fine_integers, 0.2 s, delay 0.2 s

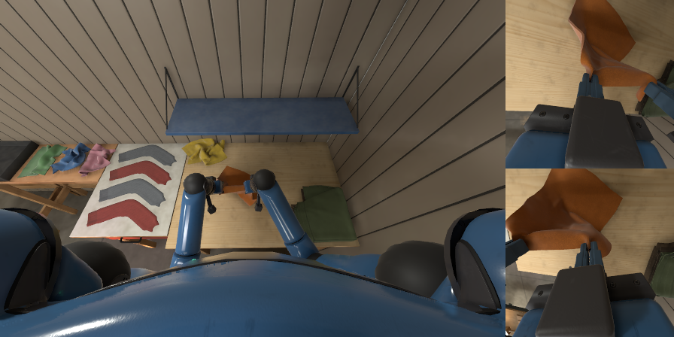R 432 4 210, 30 18 -94, 24 -96 -11, 7. L 424 154 210, 33 -15 -93, 3 -98 17, 4. Base. Head 0 58. Camera 100 0 918, 53 0 -85, 0 -100 0
43163,405,20986,-29318,-3344,-4812,654,42430,15405,20959,29333,825,4895,419,0,0,0,3,10116

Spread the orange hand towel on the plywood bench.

38420,-938,15947,-29488,-3091,-3625,730,37911,14340,15984,29465,597,3594,206,-6,-7,3,9,10114
